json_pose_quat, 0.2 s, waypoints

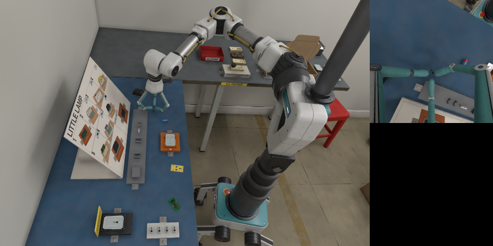R 573 -191 2, 0 0 -100, -13 99 0, 16, tips 0 -14 168, 13 7 168, -12 7 168. Base. Camera 393 627 864, 1 -67 -74, -98 -15 12
{"arm": {"position": [0.573, -0.191, 0.002], "rotation": [0.002, -0.065, 0.998, 0.002], "gripper": 0.016, "thumb": [0.000, -0.014, 0.168], "index": [0.013, 0.007, 0.168], "middle": [-0.012, 0.007, 0.168]}, "base": [0.000, 0.000, 0.000]}

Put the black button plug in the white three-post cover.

{"arm": {"position": [0.574, -0.190, -0.003], "rotation": [0.002, -0.069, 0.998, 0.002], "thumb": [0.000, -0.015, 0.168], "index": [0.013, 0.008, 0.168]}}
